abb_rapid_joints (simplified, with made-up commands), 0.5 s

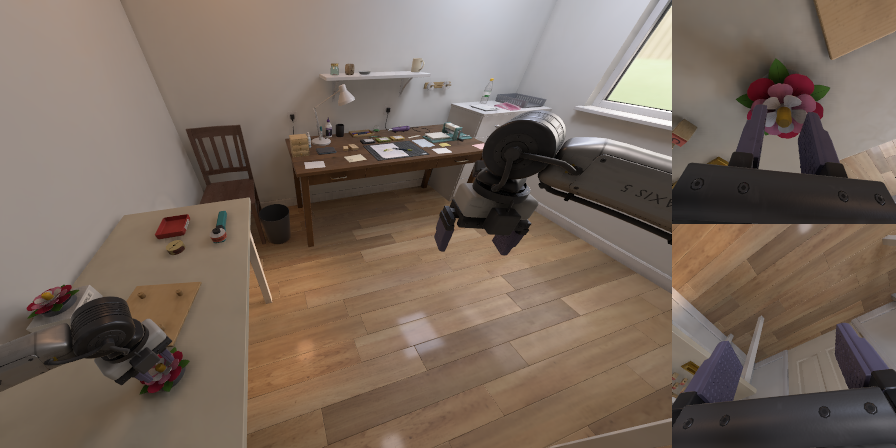R joints 119 36 -103 87 -67 96 -131, 555 -207 339, 0 0 -100, 0 -100 0, 94. L joints 97 80 -111 120 -96 77 -77, 394 421 65, 0 0 -100, 89 -45 0, 34. Torso joints 377. Base. Camera 245 8 617, 77 7 -63, 9 -100 0
T_ROB_R: MoveAbsJ [119.2,36.5,-102.8,87.0,-67.1,96.2,-130.8], v10, fine, tool0;
T_ROB_R: g_MoveTo 94.0;
T_ROB_L: MoveAbsJ [97.2,80.5,-111.4,119.7,-96.2,77.2,-77.1], v10, fine, tool0;
T_ROB_L: g_MoveTo 34.4;
Set_torso [376.7];
Set_base [0.0,0.0,0.0];

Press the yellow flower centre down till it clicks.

T_ROB_R: MoveAbsJ [119.5,36.4,-103.0,86.9,-66.8,96.2,-130.9], v10, fine, tool0;
T_ROB_L: MoveAbsJ [109.0,81.8,-109.4,121.2,-88.1,88.2,-77.9], v200, fine, tool0;
T_ROB_L: g_MoveTo 84.0;
Set_torso [374.9];
Set_base [0.0,-0.1,0.0];
